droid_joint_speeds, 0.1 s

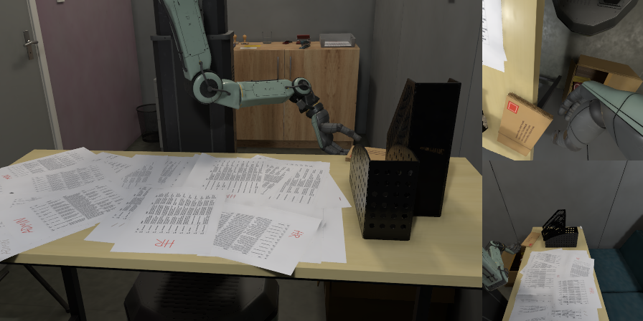R joints -121 5 82 -40 -65 -114, -26 529 5, 42 90 -15, -6 -14 -99, 34, tips 19 29 149, 27 83 150, 5 83 150, -16 83 145. Torso joints 684. Camera 1379 356 515, -92 -13 -37, -13 99 -3

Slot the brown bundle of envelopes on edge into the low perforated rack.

[-0.02, 0.01, -0.13, -0.31, -0.03, 0.36, 0.70, 0.000, 0.000, 0.000, 0.000, 0.000, 0.000, 0.000, 0.000, 0.000, 0.000, 0.000, 0.000, 0.000]
